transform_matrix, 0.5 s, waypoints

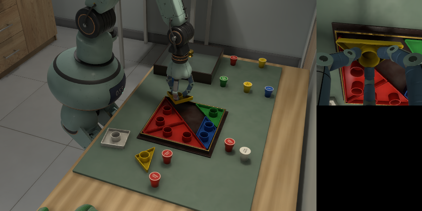R 330 -52 74, 0 0 -100, 90 -43 0, 28, tips 0 -22 146, 20 11 146, -18 11 145. Base. Camera 675 -1141 857, -29 75 -59, 93 37 0
matrix: 0.430 0.903 -0.001 0.330 0.903 -0.430 -0.001 -0.052 -0.002 -0.001 -1.000 0.074; gripper: 0.028; thumb: 0.000 -0.022 0.146; index: 0.020 0.011 0.146; middle: -0.018 0.011 0.145
base: 0.000 0.000 0.000

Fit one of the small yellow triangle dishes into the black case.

matrix: 0.437 0.899 0.005 0.331 0.899 -0.437 0.011 -0.054 0.012 -0.001 -1.000 0.066; gripper: 0.014; thumb: 0.000 -0.011 0.141; index: 0.003 0.001 0.138; middle: -0.003 0.002 0.138
